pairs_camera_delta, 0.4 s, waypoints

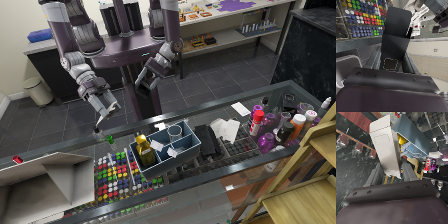R -203 -6 660, 61 79 -1, 45 -33 83, 52. L -109 -117 831, -60 78 17, -77 -53 -35, 55. Base. Camera 682, -11 -70 -70

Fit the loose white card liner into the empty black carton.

R: position x=+74 y=-33 z=-27 rotation rx=+13.1 ry=+17.9 rz=-25.6 grip=-2 | L: position x=+0 y=+1 z=+0 rotation rx=+0.1 ry=+0.0 rz=+0.0 grip=-4 | base forward=+0 left=+0 turn_left=+0.0
